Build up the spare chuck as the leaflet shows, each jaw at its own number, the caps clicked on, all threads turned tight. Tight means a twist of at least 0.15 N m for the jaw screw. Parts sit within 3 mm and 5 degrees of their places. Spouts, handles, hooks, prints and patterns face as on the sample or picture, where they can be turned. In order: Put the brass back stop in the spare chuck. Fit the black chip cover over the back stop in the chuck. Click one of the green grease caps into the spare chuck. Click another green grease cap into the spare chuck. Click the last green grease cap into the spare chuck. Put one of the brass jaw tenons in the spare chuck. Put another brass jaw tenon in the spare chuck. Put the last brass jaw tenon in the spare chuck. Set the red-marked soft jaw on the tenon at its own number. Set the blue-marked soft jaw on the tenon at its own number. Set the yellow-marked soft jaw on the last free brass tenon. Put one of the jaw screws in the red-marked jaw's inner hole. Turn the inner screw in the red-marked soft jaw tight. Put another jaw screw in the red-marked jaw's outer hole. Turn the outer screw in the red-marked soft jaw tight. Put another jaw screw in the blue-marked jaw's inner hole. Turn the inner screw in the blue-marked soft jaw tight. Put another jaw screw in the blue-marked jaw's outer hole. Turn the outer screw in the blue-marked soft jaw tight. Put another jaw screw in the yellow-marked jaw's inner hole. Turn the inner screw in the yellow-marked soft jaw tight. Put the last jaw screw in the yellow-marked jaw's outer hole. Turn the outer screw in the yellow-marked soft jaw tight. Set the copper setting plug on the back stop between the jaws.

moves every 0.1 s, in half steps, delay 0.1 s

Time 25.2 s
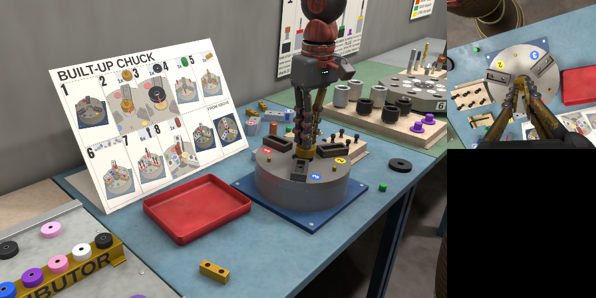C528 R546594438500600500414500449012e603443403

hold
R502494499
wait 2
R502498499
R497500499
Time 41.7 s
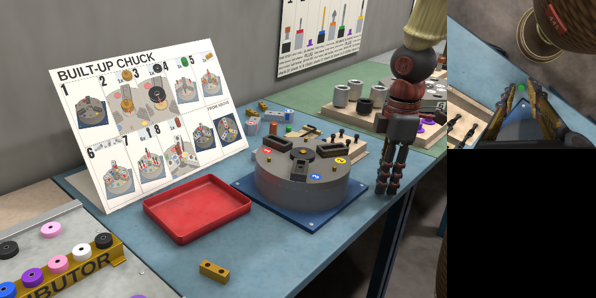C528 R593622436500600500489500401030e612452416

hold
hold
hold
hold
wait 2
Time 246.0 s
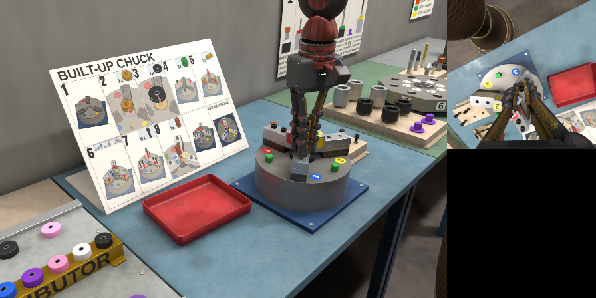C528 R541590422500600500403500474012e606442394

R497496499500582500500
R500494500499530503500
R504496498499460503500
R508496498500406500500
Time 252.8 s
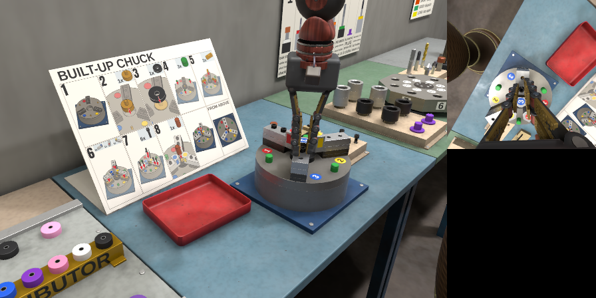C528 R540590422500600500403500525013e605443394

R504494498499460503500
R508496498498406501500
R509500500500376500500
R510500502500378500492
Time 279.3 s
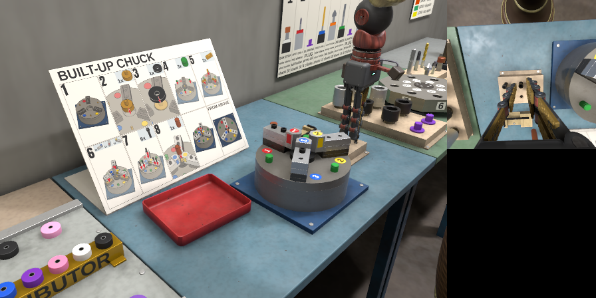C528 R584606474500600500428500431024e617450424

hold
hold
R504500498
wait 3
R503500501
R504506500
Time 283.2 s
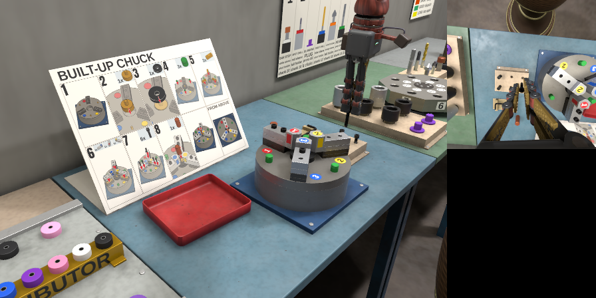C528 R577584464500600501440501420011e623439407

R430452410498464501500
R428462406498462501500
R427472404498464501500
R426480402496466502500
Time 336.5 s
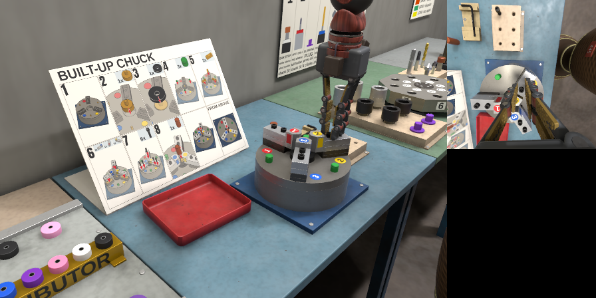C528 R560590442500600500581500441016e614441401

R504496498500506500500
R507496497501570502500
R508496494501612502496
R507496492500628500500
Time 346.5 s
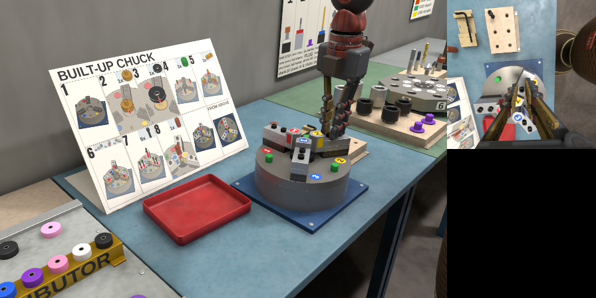C528 R560590442500600500575500433017e614441401

R502498499500470500500
R505496497500540500500
R506496495500594500500
R507496492500624500500
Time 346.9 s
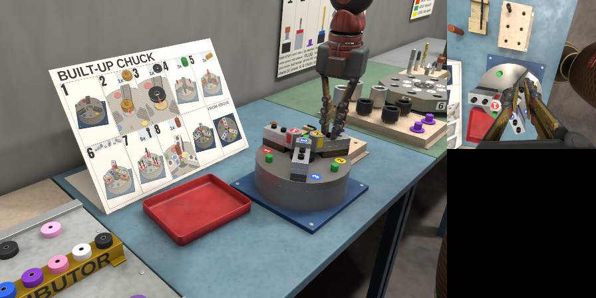C528 R560590442500600500578500437013e614441401

R505496493500622500505
R505494496498582501500
R502494499498530501500
R501494502500460500500
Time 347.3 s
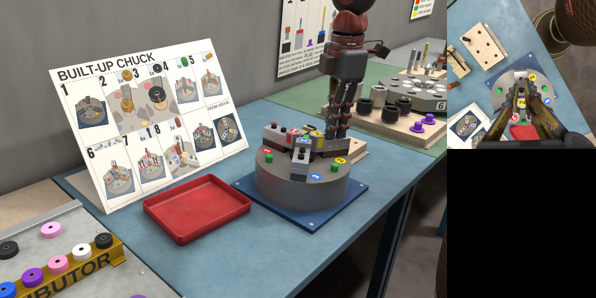C528 R561590441500600500521500402012e615441401

R500496504500406500500
R500500504500376500500
R498500505500380500492
R499498503500418500500
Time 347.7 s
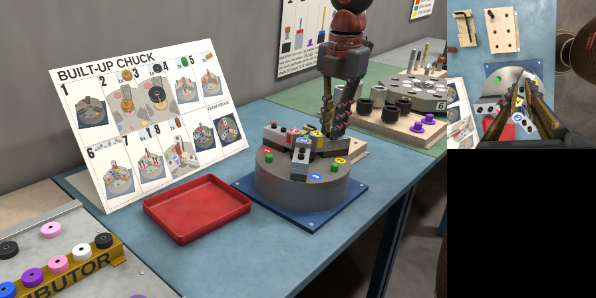C528 R560590442500600500575500433018e614441401

R502496499500470500500
R505496496500540500500
R506496495501594502500
R508496494501622502500
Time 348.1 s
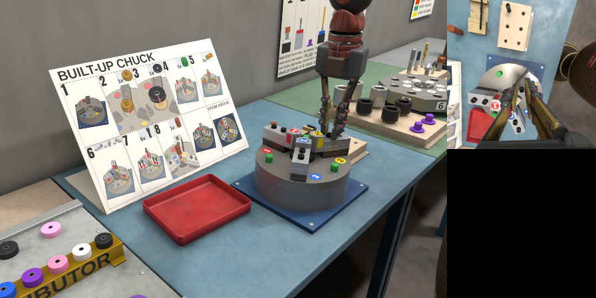C528 R560590442500600500578500437013e614441402

R506496495500620500497
R505496496498580501500
hold
R503496501500506500500
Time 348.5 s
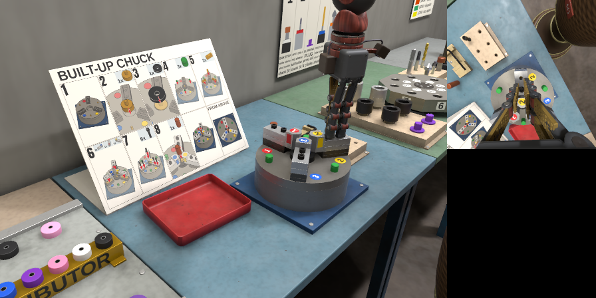C528 R561590441500600500521500402011e615440401

hold
hold
hold
R503496501500502500506
R503494501500496500500
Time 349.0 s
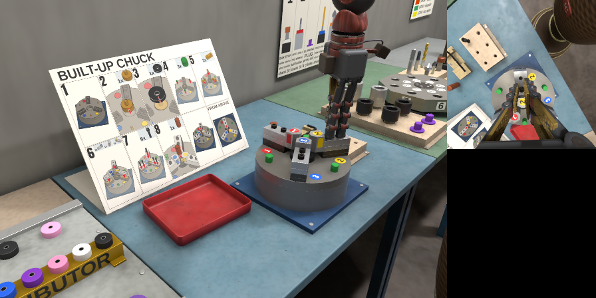C528 R561590441500600500521500402011e615441401

R501496502500454500500
R500498504500406500500
R500500504500378500500
R497498504501380502492
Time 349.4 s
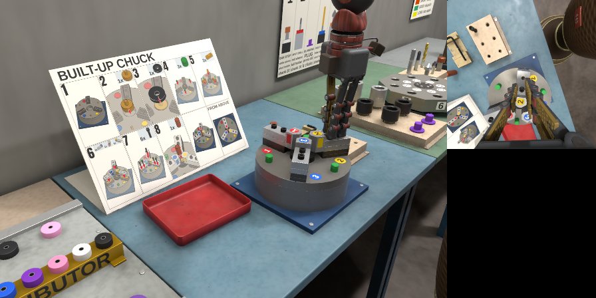C528 R560590442500600500549500413017e614441401

R498498501501418502500
R502498499500470500500
R505496497500540500500
R507496497500594500500
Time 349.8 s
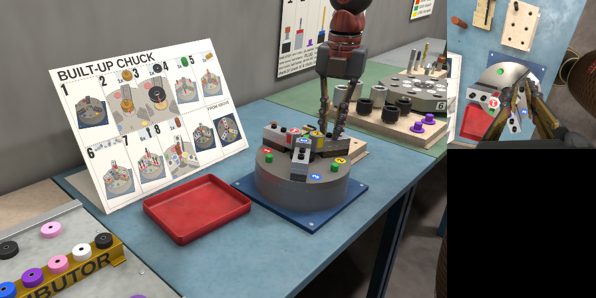C528 R560590442500600500588500453016e614441402

R508496494500622500500
R506494495500620500505
R505494496500582500500
R504494498500530500500
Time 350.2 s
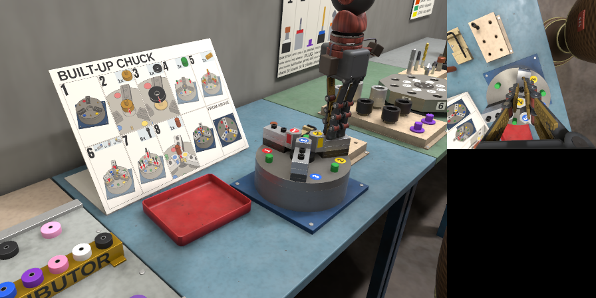C528 R561590441500600500535500406012e614441401

R501494502500460500500
R500496504500406500500
R498498505500378500500
R498500505500380500492
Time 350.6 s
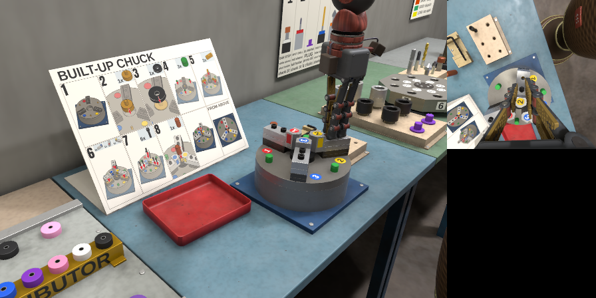C528 R560590442500600500549500413018e614441401

R499498503500418500500
R502498499500470500500
R505496496500540500500
R508496494500594500500
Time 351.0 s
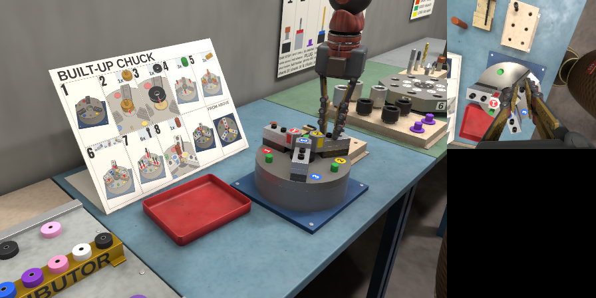C528 R560590443500600500588500453017e614441402

R508496494500622500500
R506494495500620500504
R505494496500582500500
R504494498500530500500
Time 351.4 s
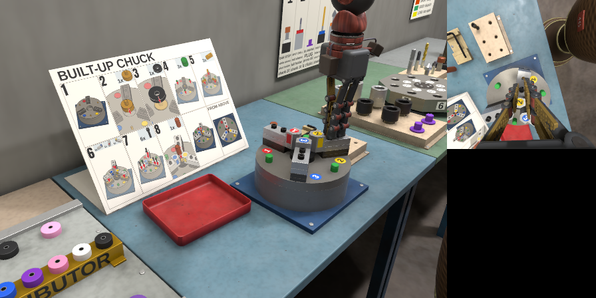C528 R561590441500600500535500406013e614441401

R501494502500460500500
R500496504500406500500
R498496505500378500500
R498496505500380500496
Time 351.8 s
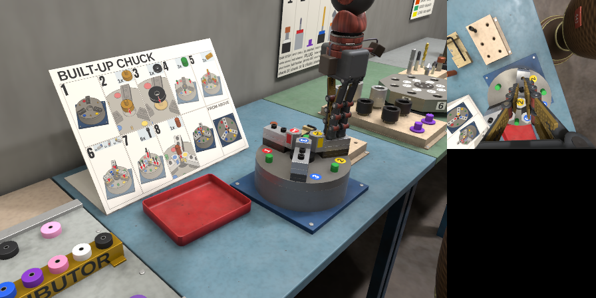C528 R560590442501600500549500413013e614441401

R499496503500418500500
R502498499498468501500
R505498497501538502500
R507496497501594502500
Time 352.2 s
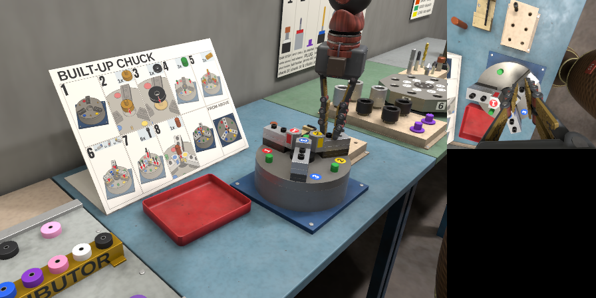C528 R560590442500600500588500453017e614441402

R508496494500624500500
R505496493500622500504
R505494496500582500500
R502494499500530500500
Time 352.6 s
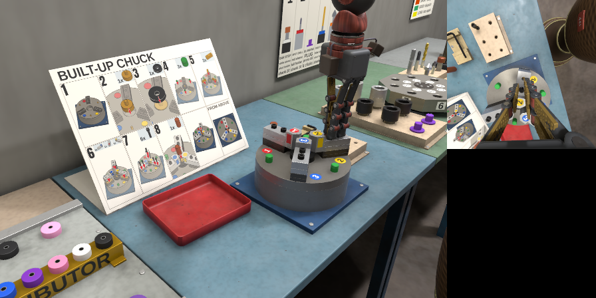C528 R561590441500600500535500406012e614441401

R501494502498460501500
R500496504498406501500
R500498504500378500500
R497500504500380500492
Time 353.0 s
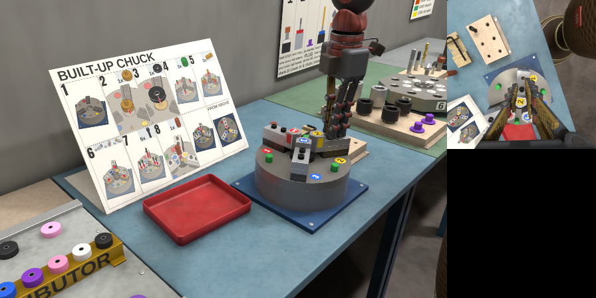C528 R560590442500600500549500413017e614441401

R498498501500418500500
R502498499500470500500
R505496497501538502500
R509496496501592502500
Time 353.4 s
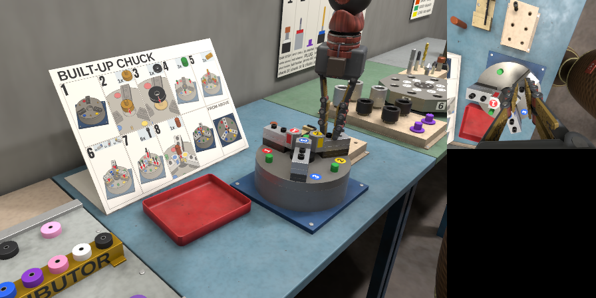C528 R560590442501600500588500453015e614441402

R508496494500624500500
R506494495500622500504
R505494496500582500500
R504494498500530500500
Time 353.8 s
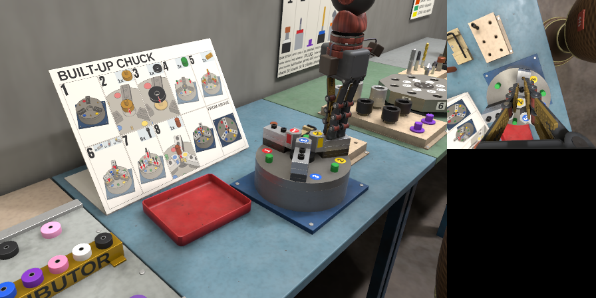C528 R561591441500600500535500406013e614441401

R502494504500460500500
R500496504500406500500
R498498505500378500500
R497500504500380500492
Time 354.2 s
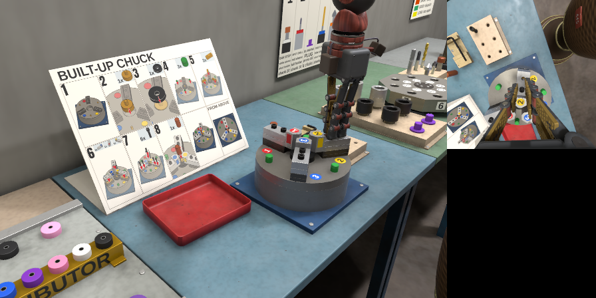C528 R561590442500600501549500413017e614441401

R499498503500418500500
R502498499500468500500
R505496497500538500500
R508496494500594500500
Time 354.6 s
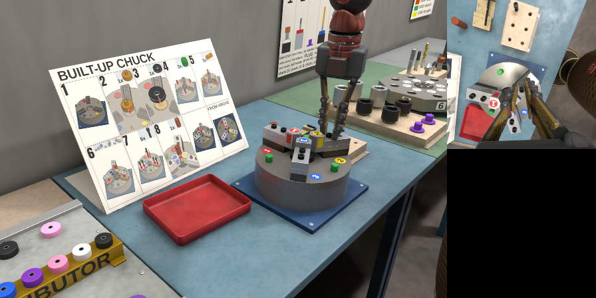C528 R560590443500600500588500453014e614441402

R508496494500624500500
R505496493500622500504
R505494496500582500500
R502494499498530501500
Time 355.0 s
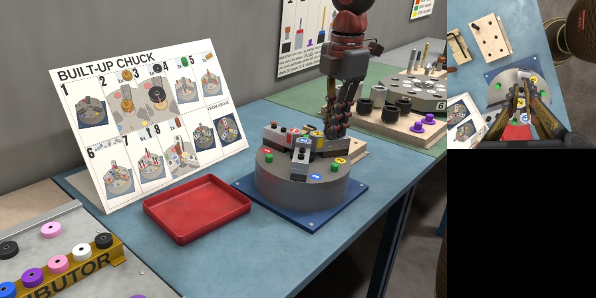C528 R561590441500600501535500406012e614441401

R501496502498460501500
R498496505500406500500
R498498505500376500500
R497498504500378500492
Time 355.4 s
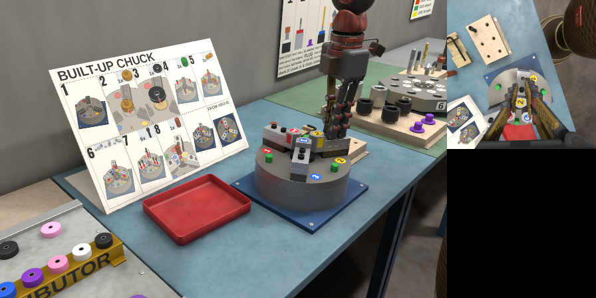C528 R561590442500600500549500413017e614441401

R501498502500418500500
R502498499500470500500
R505496497500540500500
R507496497501594502500
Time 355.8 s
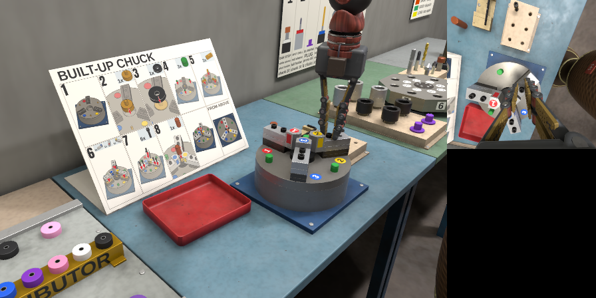C528 R560590442500600500588500453014e614441402

R508496494501624502500
R506496495500622500500
R505496496500580500500
hold
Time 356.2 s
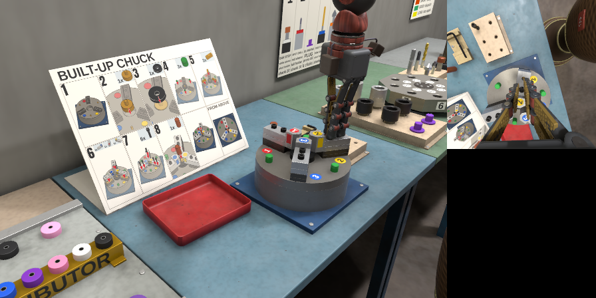C528 R561590441500600500535500406011e615441401

R503496501500506500500
hold
hold
R502494499500502500506
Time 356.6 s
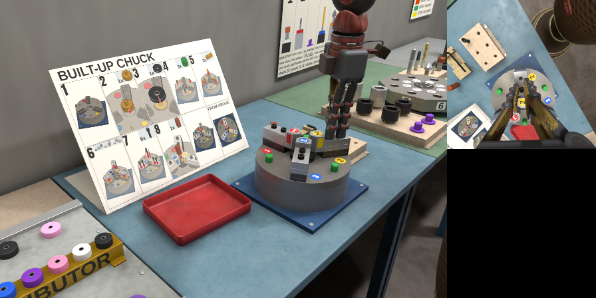C528 R561590441500600500521500402011e615441401

R500494500500498500500
R500494500500470500500
R499494503501436502500
R499496503501418502500
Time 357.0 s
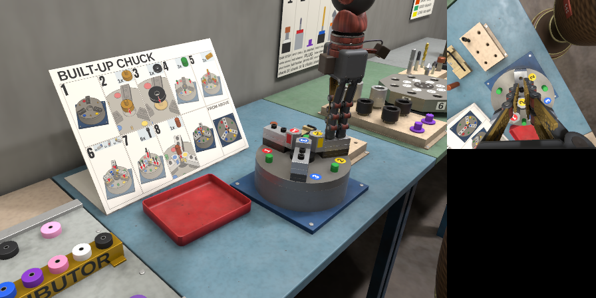C528 R561590441501600500527500404012e614441401

R499498503500414500500
R499498503500412500500
R499498503500416500483
R503500501500444500500
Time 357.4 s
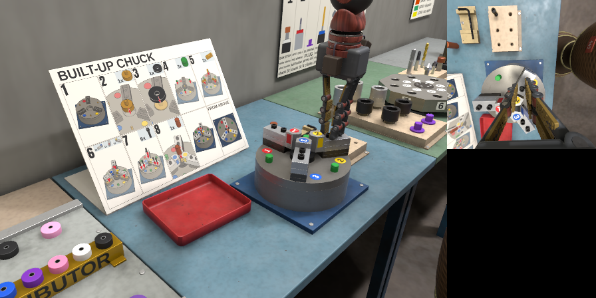C528 R560590442500600500576500435017e614441401

R502498499500476500500
R504496498500510500500
R504496498500528500500
R504498498500526500500
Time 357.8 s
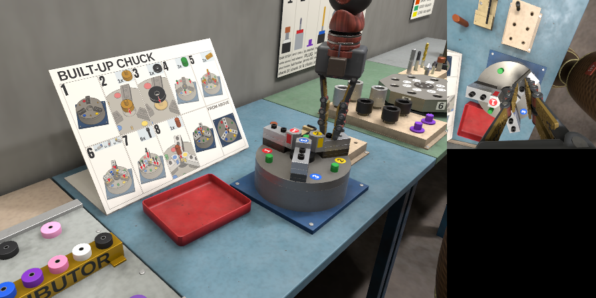C528 R560590442500600500588500453015e614441402

hold
hold
hold
hold
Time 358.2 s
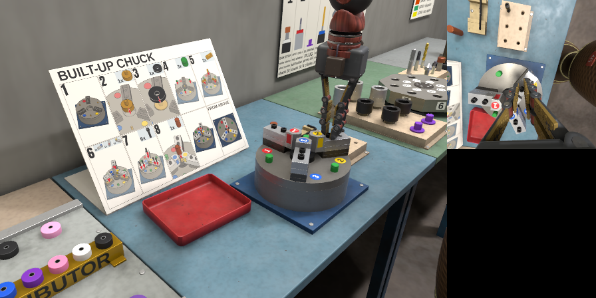C528 R560590442500600500583500444012e614441402

hold
R504496498500522500500
R505496497500544500500
R505496497500556500500
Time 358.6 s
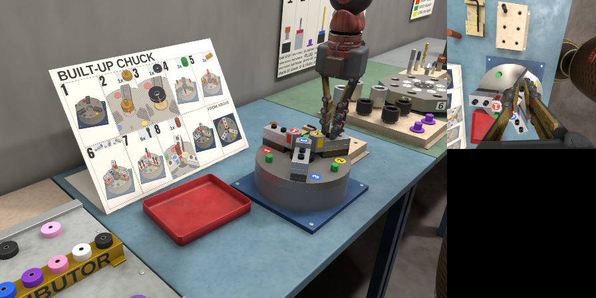C528 R560590442500600500577500437011e614441401

R505496497500552500500
R504496498500536500500
hold
hold
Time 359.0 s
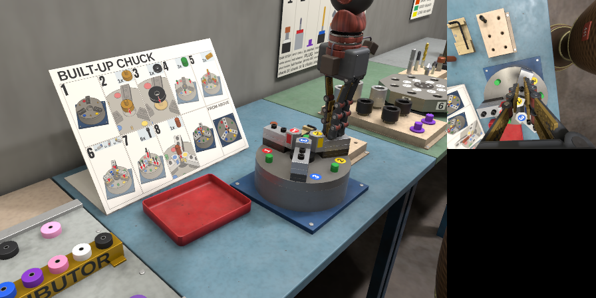C528 R560590442500600500556500417012e614441401

hold
R502496499501504502510
R504494498501506502505
hold
R502494499500498500500
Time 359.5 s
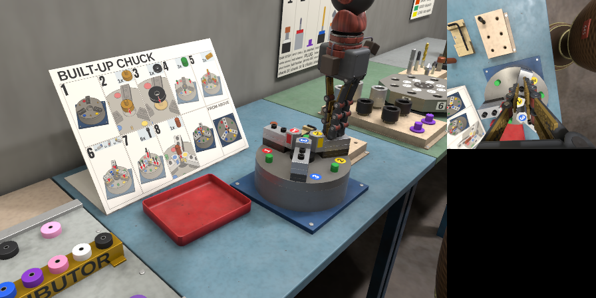C528 R560590442500600500554500416012e614441401

R503496501500472500500
R501498502500444500500
R499500503500428500500
R499498503500430500483
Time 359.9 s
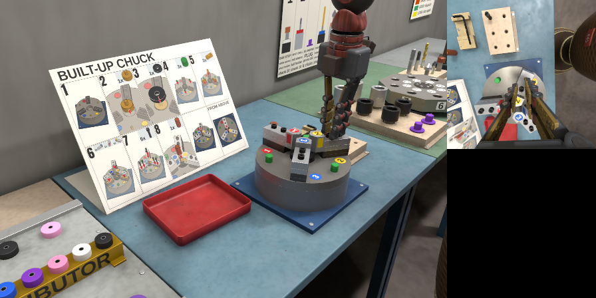C528 R560590442500600500568500427017e614441401

R501498502500452500500
hold
R504496498500512500500
R504496498500532500500
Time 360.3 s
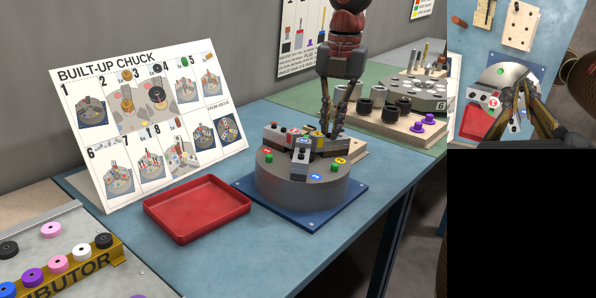C528 R560590442500600500589500454011e614441402

R504496498500528500500
R504496498500514500500
hold
hold
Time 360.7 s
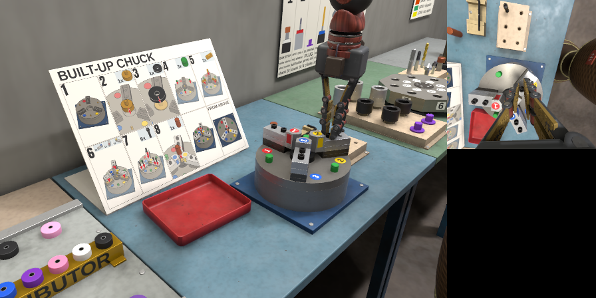C528 R560590442500600500581500442011e614441401

R504496498500502500510
R502496499500502500508
hold
hold
hold
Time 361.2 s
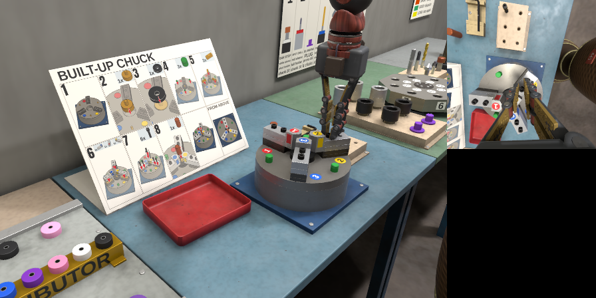C528 R560590442500600500581500441014e614441401

R504498500
hold
R504494500
R502488499
